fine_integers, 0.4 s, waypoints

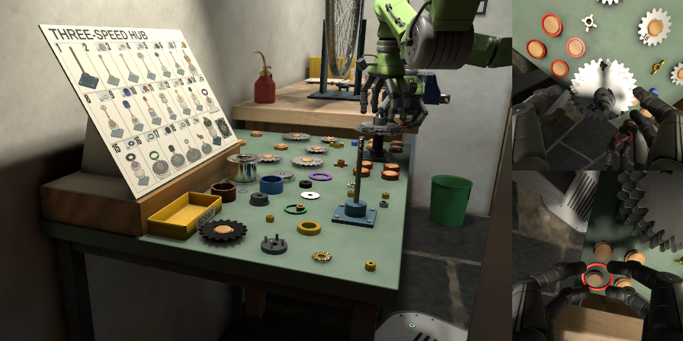R 254 -130 866, 0 0 -100, 78 63 0, 23, tips 18 -20 131, 18 19 131, -18 17 131, -18 -18 131. L 248 7 928, 0 0 -100, 89 -45 0, 96, tips 19 56 147, 18 -56 147, -18 -57 147, -18 56 147. Base. Camera -244 1046 1111, 64 -71 -30, -74 -67 1
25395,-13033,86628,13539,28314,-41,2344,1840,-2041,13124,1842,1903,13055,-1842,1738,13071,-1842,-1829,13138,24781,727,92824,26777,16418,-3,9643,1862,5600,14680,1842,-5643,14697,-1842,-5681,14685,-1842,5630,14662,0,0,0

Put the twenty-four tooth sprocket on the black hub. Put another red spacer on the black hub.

25514,-6926,92701,13548,28327,-37,879,1833,-1739,12956,1842,1298,12852,-1842,1199,12839,-1842,-1189,12947,19798,6046,94692,22993,21401,-62,9635,1841,5626,14667,1842,-5649,14679,-1842,-5691,14666,-1842,5594,14681,-5,2,4
